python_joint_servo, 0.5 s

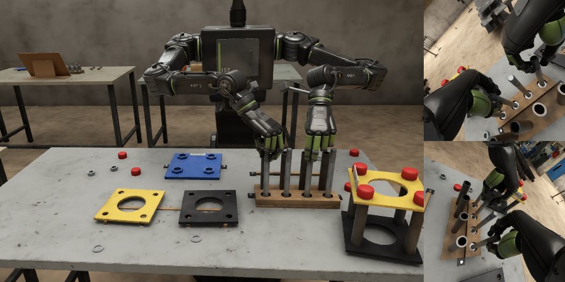R joints 78 9 -77 71 77 -59 -3, 554 91 959, 0 0 -100, 47 88 0, 12, tips 15 32 125, 24 58 126, 6 60 126, -10 40 66, -21 39 60. L joints 68 50 -67 103 53 -70 44, 554 210 959, 0 -1 -100, -99 14 0, 12, tips 16 -32 125, 24 -59 126, 7 -61 126, -10 -40 66, -22 -39 60. Torso joints 433. Base. Camera 1400 13 1359, -92 -9 -39, -8 100 -3
right.servo_j([1.358, 0.165, -1.344, 1.238, 1.345, -1.029, -0.055])
right.gripper.move(0.012)
right.move_thumb(0.015, 0.032, 0.125)
right.move_index(0.024, 0.058, 0.126)
right.move_middle(0.006, 0.060, 0.126)
right.move_ring(-0.010, 0.040, 0.066)
right.move_little(-0.021, 0.039, 0.060)
left.servo_j([1.190, 0.867, -1.176, 1.798, 0.925, -1.229, 0.768])
left.gripper.move(0.012)
left.move_thumb(0.016, -0.032, 0.125)
left.move_index(0.024, -0.059, 0.126)
left.move_middle(0.007, -0.061, 0.126)
left.move_ring(-0.010, -0.040, 0.066)
left.move_little(-0.022, -0.039, 0.060)
torso.move(0.433)
base.move(0.000, 0.000, 0.000)

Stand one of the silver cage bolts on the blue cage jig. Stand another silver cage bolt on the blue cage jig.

right.servo_j([1.359, 0.165, -1.344, 1.237, 1.345, -1.029, -0.056])
right.gripper.move(0.000)
right.move_thumb(0.017, 0.050, 0.119)
right.move_index(0.022, 0.049, 0.123)
right.move_middle(0.006, 0.051, 0.122)
right.move_ring(-0.010, 0.040, 0.063)
right.move_little(-0.020, 0.039, 0.057)
left.servo_j([1.189, 0.868, -1.176, 1.797, 0.924, -1.227, 0.768])
left.gripper.move(0.000)
left.move_thumb(0.017, -0.052, 0.118)
left.move_index(0.022, -0.048, 0.122)
left.move_middle(0.006, -0.051, 0.121)
left.move_ring(-0.010, -0.040, 0.063)
left.move_little(-0.021, -0.039, 0.058)
